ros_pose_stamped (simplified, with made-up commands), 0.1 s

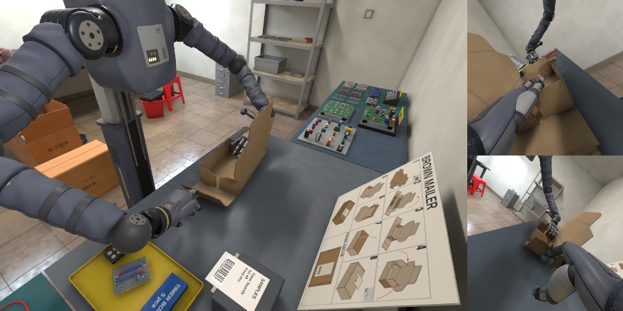R 377 -298 51, 4 42 -90, 9 90 43, 55, tips 15 12 125, 24 82 125, 6 82 125, -10 41 66, -21 39 60. L 421 94 7, -16 -36 -92, 3 93 -37, 30, tips 56 -104 74, 27 -143 97, 4 -153 102, -17 -144 98, -40 -123 85. Base. Camera 630 -656 557, -26 77 -58, 94 35 5
right_pose: {position: {x: 0.3771, y: -0.2983, z: 0.0507}, orientation: {x: 0.048, y: 0.975, z: 0.218, w: 0.011}}
right_gripper: {position: 0.0547}
right_thumb: {thumb_x: 0.0150, thumb_y: 0.0121, thumb_z: 0.1245}
right_index: {index_x: 0.0236, index_y: 0.0818, index_z: 0.1255}
right_middle: {middle_x: 0.0062, middle_y: 0.0817, middle_z: 0.1253}
right_ring: {ring_x: -0.0102, ring_y: 0.0407, ring_z: 0.0665}
right_little: {little_x: -0.0214, little_y: 0.0393, little_z: 0.0600}
left_pose: {position: {x: 0.4207, y: 0.0941, z: 0.0074}, orientation: {x: -0.030, y: -0.978, z: 0.189, w: 0.078}}
left_gripper: {position: 0.0297}
left_thumb: {thumb_x: 0.0558, thumb_y: -0.1038, thumb_z: 0.0741}
left_index: {index_x: 0.0266, index_y: -0.1434, index_z: 0.0969}
left_middle: {middle_x: 0.0044, middle_y: -0.1535, middle_z: 0.1016}
left_ring: {ring_x: -0.0172, ring_y: -0.1443, ring_z: 0.0980}
left_little: {little_x: -0.0400, little_y: -0.1231, little_z: 0.0848}
base: {forward: 0.0000, left: 0.0000, turn_left: 0.000}

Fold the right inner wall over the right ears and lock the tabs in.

right_pose: {position: {x: 0.3787, y: -0.2705, z: 0.0433}, orientation: {x: 0.048, y: 0.964, z: 0.261, w: 0.011}}
right_gripper: {position: 0.0549}
right_thumb: {thumb_x: 0.0151, thumb_y: 0.0118, thumb_z: 0.1245}
right_middle: {middle_x: 0.0062, middle_y: 0.0819, middle_z: 0.1253}
right_ring: {ring_x: -0.0102, ring_y: 0.0407, ring_z: 0.0666}
right_little: {little_x: -0.0212, little_y: 0.0393, little_z: 0.0600}
left_pose: {position: {x: 0.4149, y: 0.0958, z: -0.0024}, orientation: {x: -0.034, y: -0.979, z: 0.187, w: 0.072}}
left_gripper: {position: 0.0322}
left_thumb: {thumb_x: 0.0585, thumb_y: -0.1013, thumb_z: 0.0761}
left_index: {index_x: 0.0267, index_y: -0.1434, index_z: 0.0972}
left_middle: {middle_x: 0.0044, middle_y: -0.1534, middle_z: 0.1017}
left_ring: {ring_x: -0.0172, ring_y: -0.1444, ring_z: 0.0979}
left_little: {little_x: -0.0399, little_y: -0.1228, little_z: 0.0852}
